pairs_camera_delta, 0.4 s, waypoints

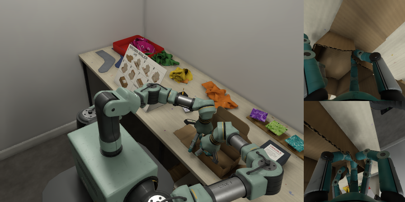R 249 261 1175, -26 56 79, -86 -51 8, 0, tips 0 -7 131, 10 5 131, -5 2 131. L 270 208 1253, 5 74 67, -24 -64 73, 67, tips 0 7 145, 90 -60 131, -8 -5 146. Base. Camera 984, 3 -77 -63

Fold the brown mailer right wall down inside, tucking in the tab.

R: position x=-1 y=+4 z=+0 rotation rx=-0.4 ry=-0.1 rz=+0.1 grip=+52 thumb thumb_x=+0 thumb_y=-31 thumb_z=+9 index index_x=+23 index_y=+14 index_z=+9 middle middle_x=-26 middle_y=+16 middle_z=+9 | L: position x=+1 y=+4 z=+3 rotation rx=+1.0 ry=+0.0 rz=-0.6 grip=-15 thumb thumb_x=+0 thumb_y=-7 thumb_z=-3 index index_x=-10 index_y=+3 index_z=+7 middle middle_x=+7 middle_y=+7 middle_z=-5 | base forward=+0 left=+0 turn_left=+0.0
